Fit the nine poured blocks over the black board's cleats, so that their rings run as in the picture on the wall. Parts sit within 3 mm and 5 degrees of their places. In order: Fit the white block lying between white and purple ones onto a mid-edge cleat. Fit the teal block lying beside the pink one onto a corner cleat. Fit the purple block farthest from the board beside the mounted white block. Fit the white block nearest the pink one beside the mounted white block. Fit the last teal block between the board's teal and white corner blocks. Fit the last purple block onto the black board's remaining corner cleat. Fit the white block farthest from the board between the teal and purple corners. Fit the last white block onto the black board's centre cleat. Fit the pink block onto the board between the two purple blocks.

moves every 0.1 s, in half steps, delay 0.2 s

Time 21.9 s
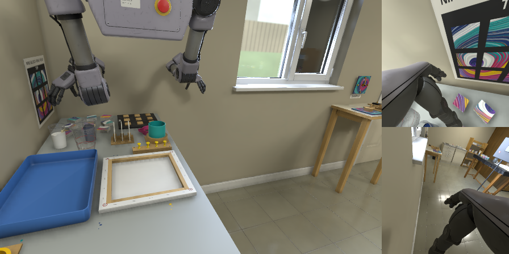C523 R508570592500595530599505486096t515488623i526605624m505606625r484606622l460602603e494533501 L348569485482595524555489583096t515512623i526395624m505394625r484394622l460398603e412547430

hold
Lm500502500
Lm500519499r501511501l500502501
Lm500544485r504542494l505524507
Lm500555462r505563467l511553495
Li500501500m500541456r503551447l512560467
Lm500518469r501523457l507539453
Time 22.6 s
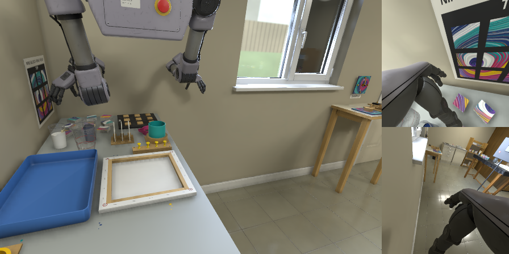C523 R508570592500595530599505486096t515488623i526605624m505606625r484606622l460602603e494533501 L348569485482595524555489583076t515512623i526395624m505447600r489450603l469439606e412547430

Lr500504479l502511465
Li500499500m500501493r500501493l499499485
Lr500500495l500499494
R500494500 L500494500r500499496
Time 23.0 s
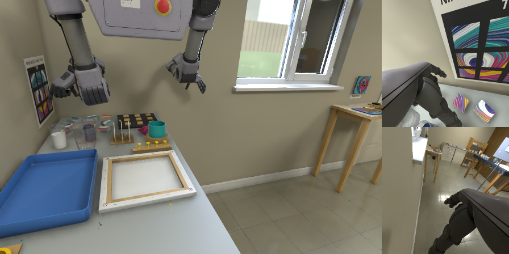C523 R508570592500595530599505486096t515488623i526605624m505606625r484606622l460602603e494533501 L348569485482595524555489583072t515512623i526395624m505456578r489461570l473463563e412547430

R500480500e500482500 L500480500e500482500
R500464500e500464500 L500464500e500464500
R499452502e500452500 L500452500e500452500
R500452500e500454500 L500452500e500454500
